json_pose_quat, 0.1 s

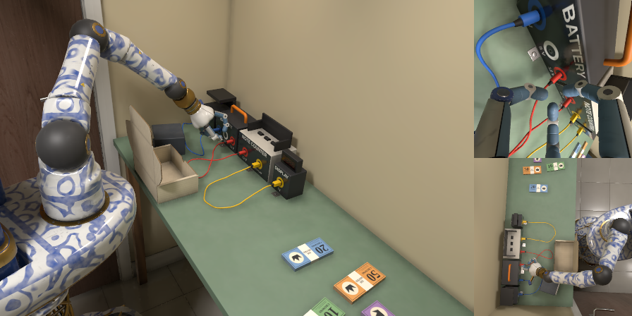R 665 28 76, 50 -41 -76, 8 -85 51, 23, tips 0 -17 133, 22 12 136, -15 8 132. Base. Camera -314 -730 745, 70 49 -52, 60 -80 6
{"arm": {"position": [0.665, 0.028, 0.076], "rotation": [0.249, 0.933, 0.105, 0.239], "gripper": 0.023, "thumb": [0.000, -0.017, 0.133], "index": [0.022, 0.012, 0.136], "middle": [-0.015, 0.008, 0.132]}, "base": [0.000, 0.000, 0.000]}

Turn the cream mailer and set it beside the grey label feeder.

{"arm": {"position": [0.635, 0.041, 0.093], "rotation": [0.195, 0.941, 0.162, 0.224], "gripper": 0.038, "thumb": [0.000, -0.029, 0.132], "index": [0.025, 0.015, 0.133], "middle": [-0.025, 0.014, 0.132]}}
